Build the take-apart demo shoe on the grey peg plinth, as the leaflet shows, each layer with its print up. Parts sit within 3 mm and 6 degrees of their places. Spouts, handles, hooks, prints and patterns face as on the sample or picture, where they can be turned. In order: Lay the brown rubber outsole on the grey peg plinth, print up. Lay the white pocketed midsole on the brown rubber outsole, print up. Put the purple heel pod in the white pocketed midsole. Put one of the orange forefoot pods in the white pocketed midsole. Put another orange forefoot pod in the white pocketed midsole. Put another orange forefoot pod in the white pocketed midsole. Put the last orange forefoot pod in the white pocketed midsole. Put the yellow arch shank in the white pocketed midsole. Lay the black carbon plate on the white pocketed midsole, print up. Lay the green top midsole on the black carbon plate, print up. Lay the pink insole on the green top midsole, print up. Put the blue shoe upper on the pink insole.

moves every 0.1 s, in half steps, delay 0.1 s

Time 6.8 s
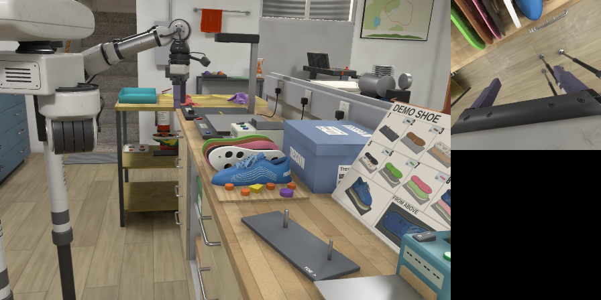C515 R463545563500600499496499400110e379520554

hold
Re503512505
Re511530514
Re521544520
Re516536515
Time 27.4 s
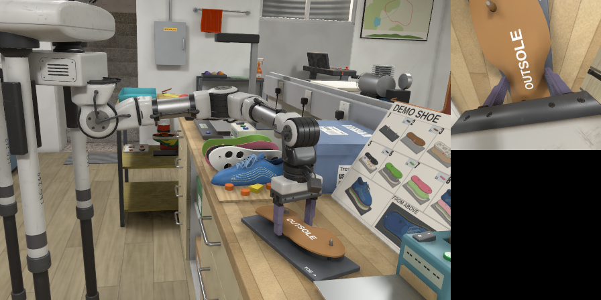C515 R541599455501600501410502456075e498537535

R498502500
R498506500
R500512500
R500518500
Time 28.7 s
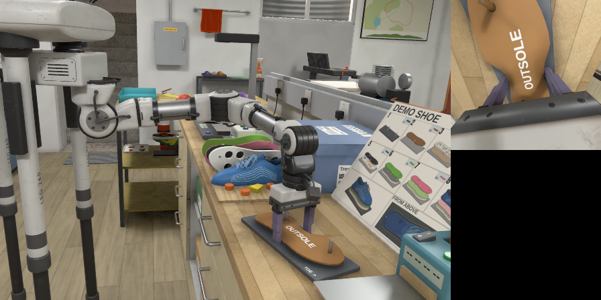C515 R540604454501600501410501456075e498539535

hold
hold
hold
R500496500
R500486500
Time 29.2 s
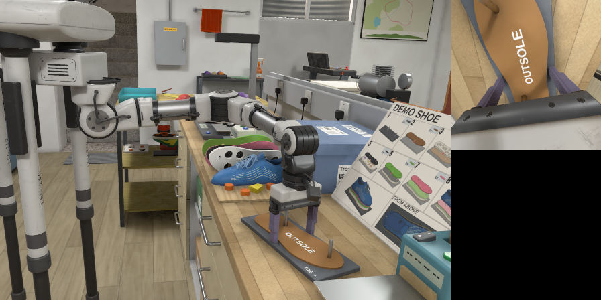C515 R540604455501600501410501456093e498539535

R499468504500502500500
R498448511500506500500e494468510
R496440528500512500500
R492442547500522500500
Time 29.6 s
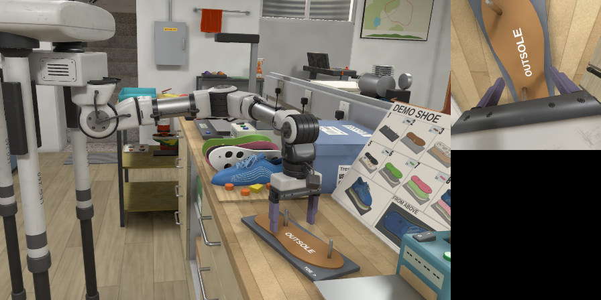C515 R540596456501600501409501459093e498536536

R487454569500532500460
R486468589500540500460e471484579
R484478600500546500460e463490589
R482482603500548500460e458496587
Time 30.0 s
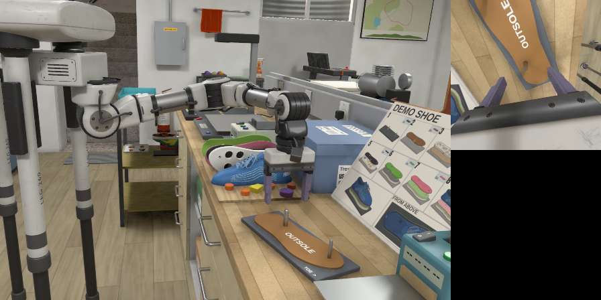C515 R538587472501600500402501483078e493531549

R482484603500548502460e456502584
R483484604502550502469e452502579
R482484603502550500500e448502576
R482484603500548500500e445506572
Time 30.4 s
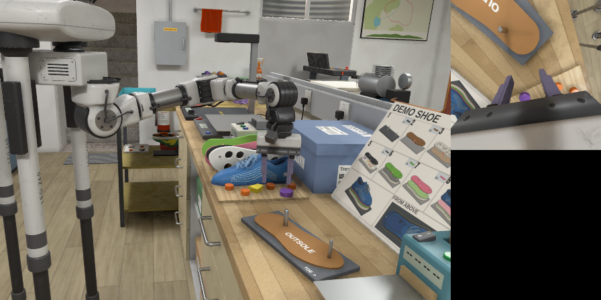C515 R534583494501600500402501519047e484531567

R484484602500548502500e443504566
R485484604502548502500e442504560
R483484604502550500500e439506557
R482484603500550500500e438508553
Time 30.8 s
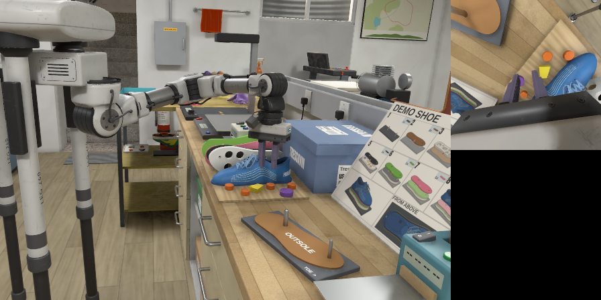C515 R531580516501600500415501552025e471532582

R483484604500548502500e437508549
R483486604502550502500e437508545
R481488605502550500500e434504542
R481490607502550500500e432482534
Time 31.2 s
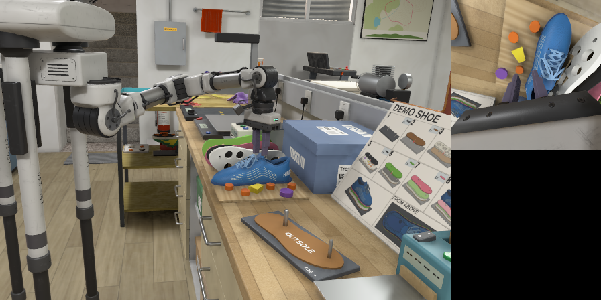C515 R527577538500600500439500579025e458534593

R483490604502550500500e435482529
R484492600500548502500e444498525
R487498585500542502500e455512520
R490504564502532500500e468510513
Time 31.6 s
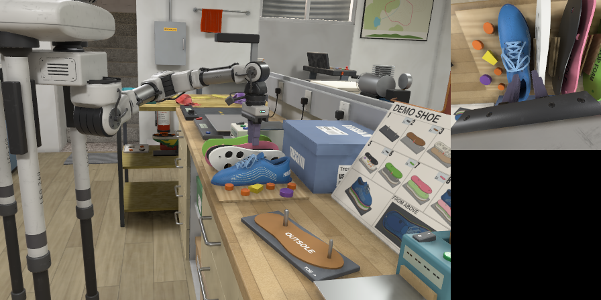C515 R524575560500600499470501595025e444532600

R493508541502520500500
R496508519
R499508506500504500500
hold
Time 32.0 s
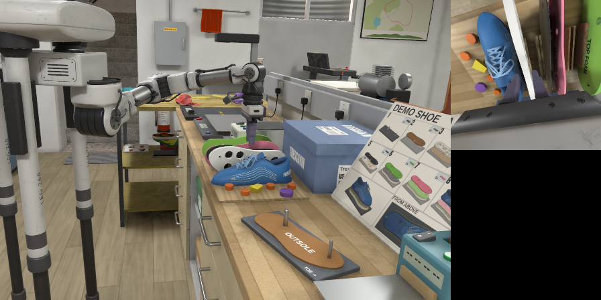C515 R522576568500600500482500598025e439534602

hold
hold
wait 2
R500506500
R502514500
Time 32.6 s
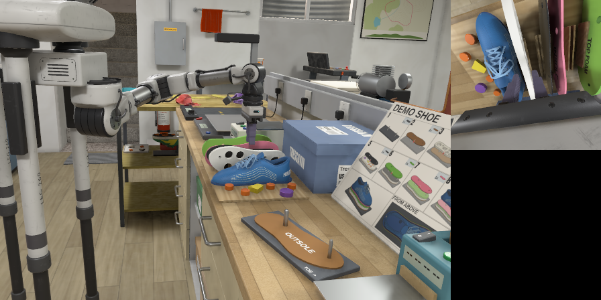C515 R523577568500600500483500599025e439535602

R502532502500498502500
R502546502
R502554500e495526505
R500554500e497520503
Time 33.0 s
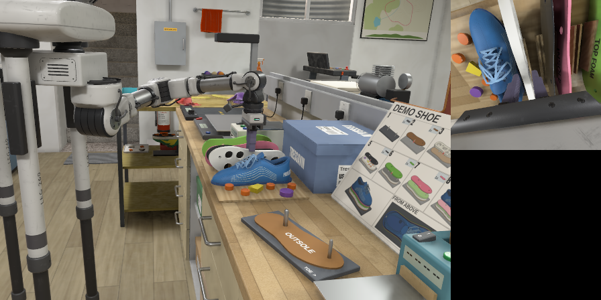C515 R523584568499600500482500598025e440538602

R500540500
R500524500
R500508500
hold
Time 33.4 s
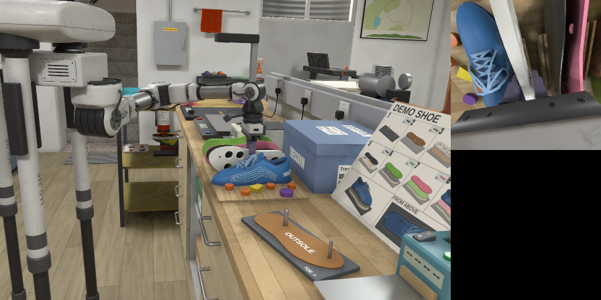C515 R523592568499600500482500598025e439542603

R500500500
R500500500500500500474
hold
hold
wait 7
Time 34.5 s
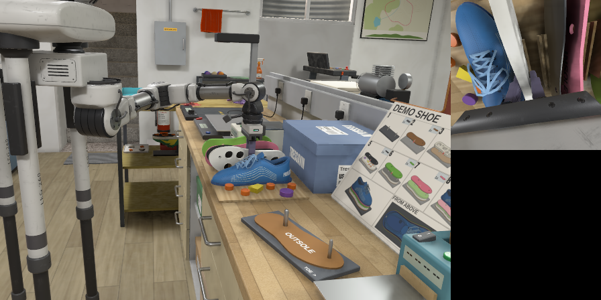C515 R523592568500600500482500598016e439542603

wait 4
R500494500
R500484500
R500462500
R500440500
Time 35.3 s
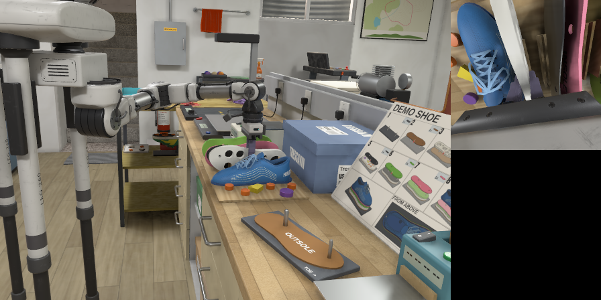C515 R523590568500600500482500598015e439541603

R500418498e506454492
R503406493500496500500e506444490
R506412480500490500500e509428484
R511428467500484500500e514428478
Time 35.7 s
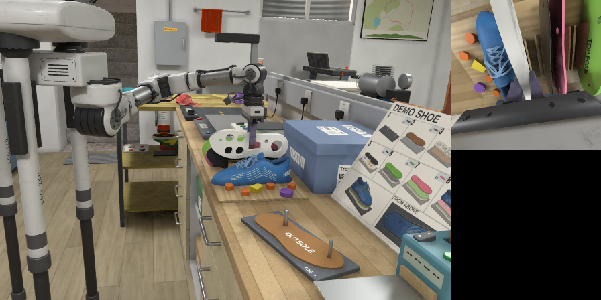C515 R523574568500600500481500598015e440533601

R517448451500476500500e527442473
R523466439498468500500e537464473
R526478433498464500500e543474472
R527484430500464500500e544476469
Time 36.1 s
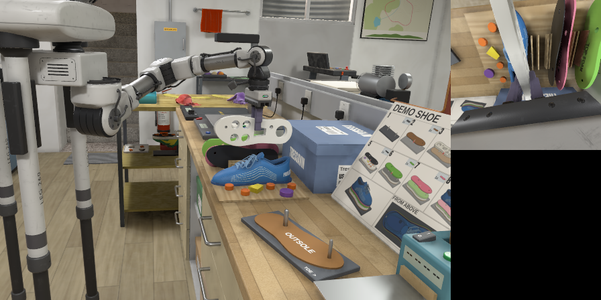C515 R526562558500600500464500593015e445521596

R527490428500464500500e549490470
R529498428500462498500e551500470
R529506430500462498500e548498468
R527510430500462500500e545492465
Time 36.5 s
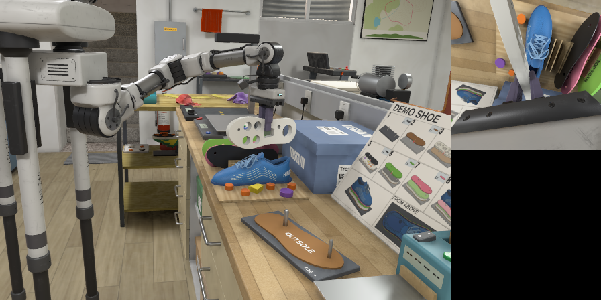C515 R532560543500600500440500580015e456518589

R527512428500462500500e545490463
R527514428500462500500e544492461
R527516428498462498500e544494459
R527516430498462498500e544496457
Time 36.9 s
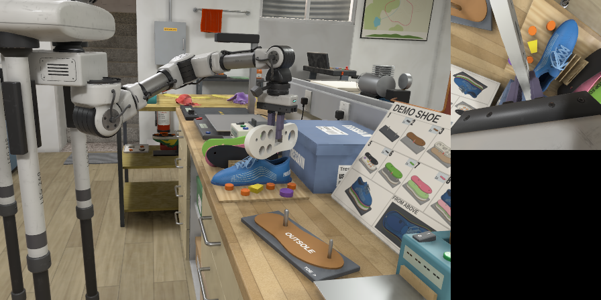C515 R538563527500600500420500560015e466516581

R527514428500464500500e545496453
R527514428500464500500e544496451
R527514428500462500500e540496450
R527514430500462500500e537498448
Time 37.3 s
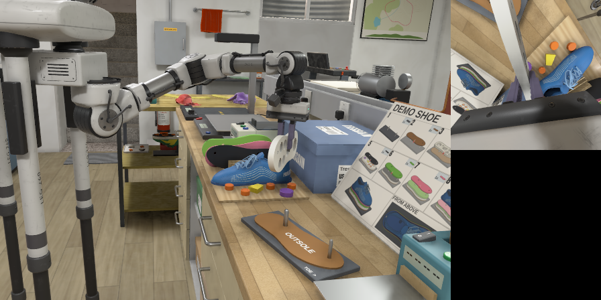C515 R543566512500600500407500536015e475515571

R527514430500462500500e538500444
R527514428498462498500e537502444
R527514428498462498500e536504442
R527514428500464500500e535508439
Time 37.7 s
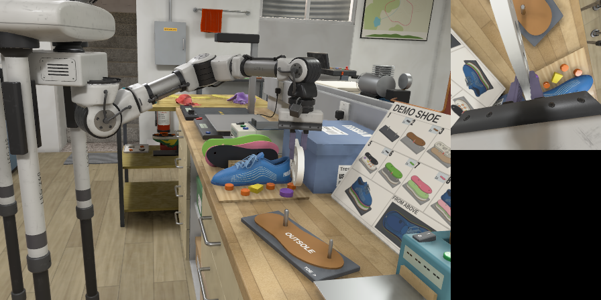C515 R549569497500600500400500509015e483515560

R527514428500464500500e534508435
R527514428500462500500e530508434
R527514430500462500500e526508433
R526516435500464500500e524510433
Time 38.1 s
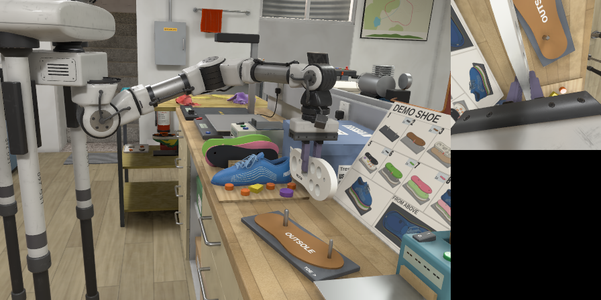C515 R555572481500600500402500481015e490517546

R522516444500470498500
R516516455500478498500
R510512471500486500500
R507510486500492500500
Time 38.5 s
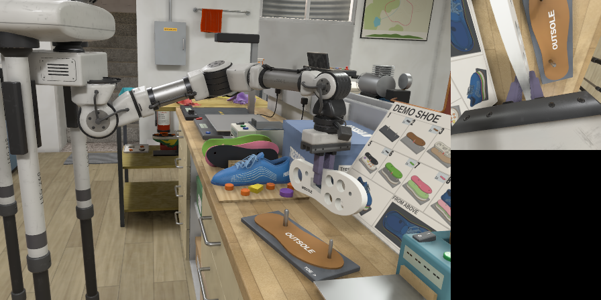C515 R559576469500600500409500460015e494519533

R503506495
hold
hold
hold
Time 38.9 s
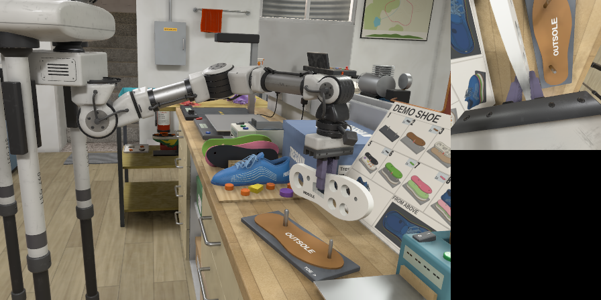C515 R560577467500600500410500456015e495521531

hold
R499508506497502505500
R498516511494504510500
R498530519491506516500
R498540525491510523500
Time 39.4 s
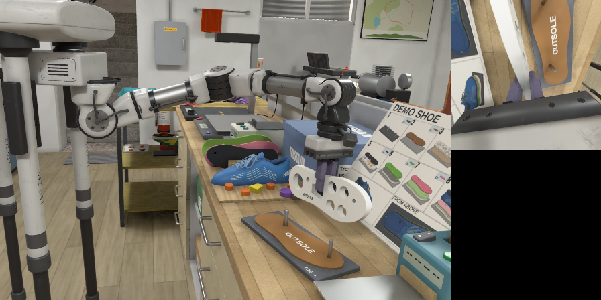C515 R560579469495600497409495458015e496522532

R498548527491510523500
R499550521492508518500e508536498
R499544513494504512500
R499534506
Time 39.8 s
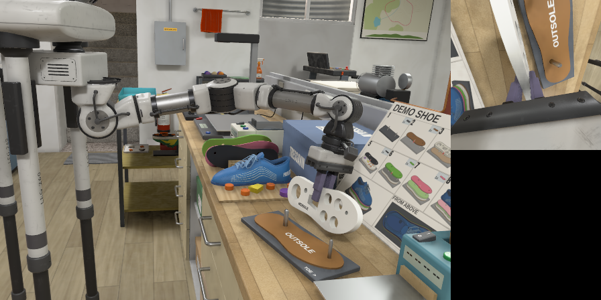C515 R559590474480598492409479465015e498531533

R500522502
R500512502500500500510
R500504500500500500507
hold
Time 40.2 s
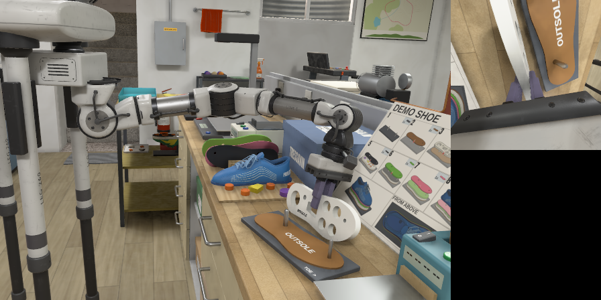C515 R559594474479597492409477465015e498534533

hold
hold
hold
R500502500
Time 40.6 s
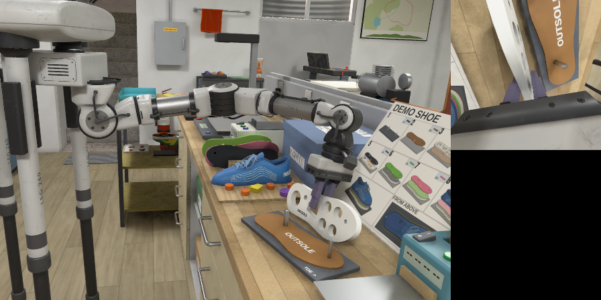C515 R559594474479597492409477465022e498534533

R498510498
R495520497502500498500
R493532497501500496500
R493542497501500496511
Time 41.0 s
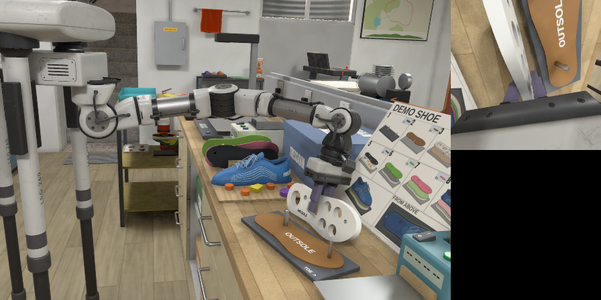C515 R559597474480598492409479465022e498535533

R496538499501500496500e500506508
R500528498e500504502
R500514502
hold
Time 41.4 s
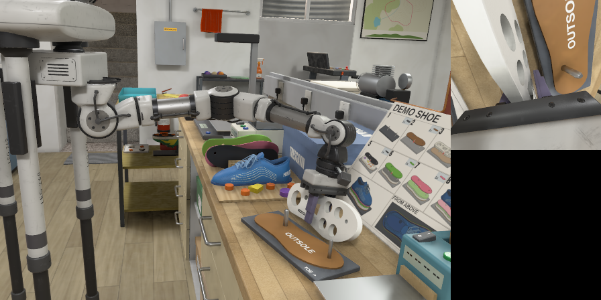C515 R558604474482598493408481465033e498537535

hold
hold
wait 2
R507502503504500491515
R515504505508500482529
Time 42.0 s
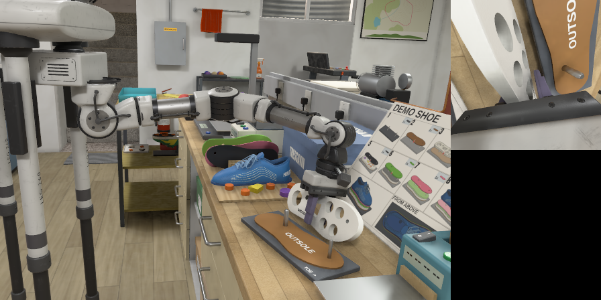C515 R558604474483598493408482465033e498538536

R520506508508500482500
R523506509507500484540
R520510508505500487537
R513512503504500489530
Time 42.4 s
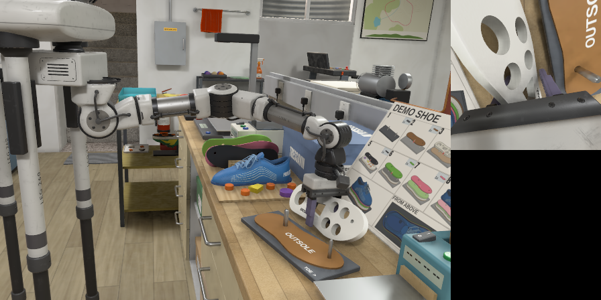C515 R562605475496600498407496464062e498536537

R509508502503500493500
R509504504502500498509
R511500504
R513500505500500500517
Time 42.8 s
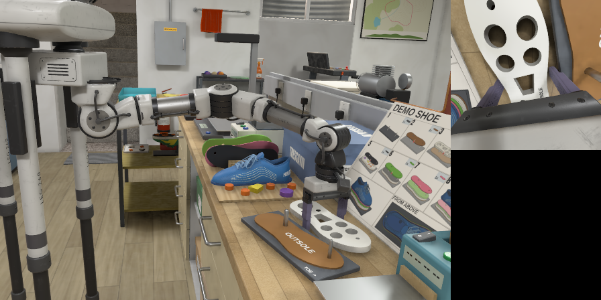C515 R565607476500600500407500464092e498536537

R513500505
R514500507
R509500504
hold
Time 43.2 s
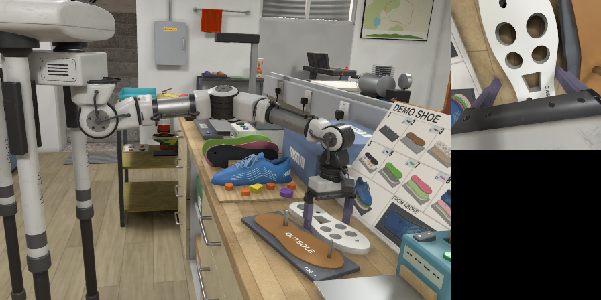C515 R568607477500600500407500464109e498537535

hold
R489502496502502498482e497490507
R480502492502504498468e496488511
R482502494e499494506
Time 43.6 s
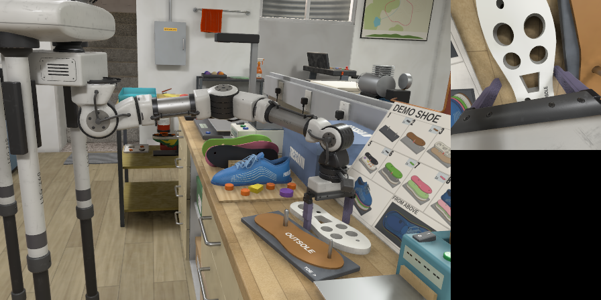C515 R566607477501600501406501465109e498536536

Re499500504
hold
R502502502
hold
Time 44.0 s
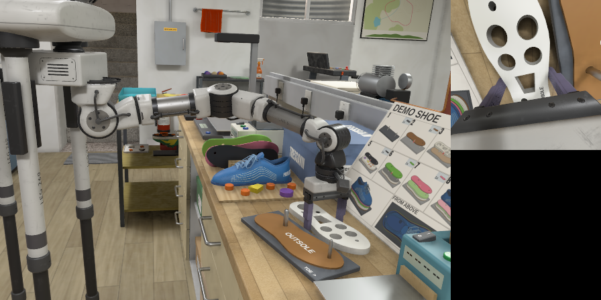C515 R565607476500600501406501466084e498535537

hold
R502498502500500500492
R500494500
R495482495
R490470490502498500500
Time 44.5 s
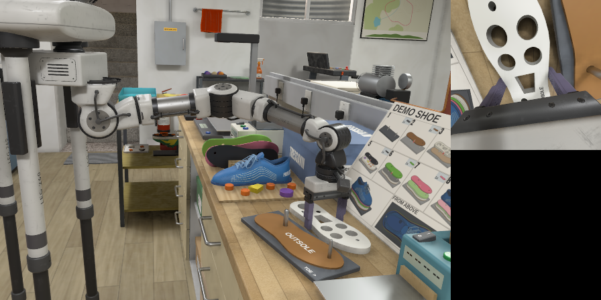C515 R565607477500600501406501466084e498535537

R479460482
R471456474500496500500e494466499
R461456466
R456458459500496500500
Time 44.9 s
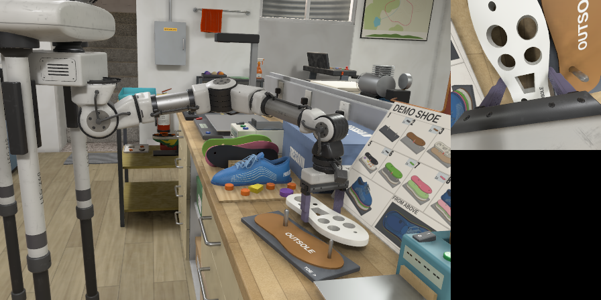C515 R561599473501600501407501464084e497530537

R450466454500494500500
R448472452500492500500
R446480453500494502500e495476489
R449488454498494502500e497480486
